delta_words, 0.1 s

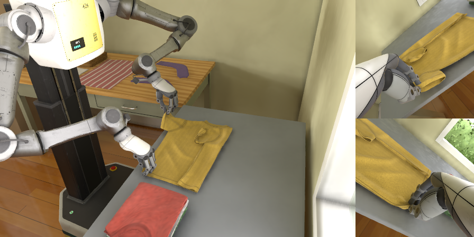R -157 684 767, 0 100 0, 90 0 -43, 0, tips 18 45 132, 25 59 135, 7 61 134, -11 58 131. L -82 615 1067, -3 100 1, -90 -3 43, 0, tips 18 -45 132, 25 -59 135, 6 -59 134, -11 -56 132. Base. Camera 700, -3 53 85, 100 5 0

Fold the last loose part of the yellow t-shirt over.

R up 1 tipaway 0t501511496i499494498m500496499r500500500 L right 0 open 1t500493497i499505498m500501500r500500500
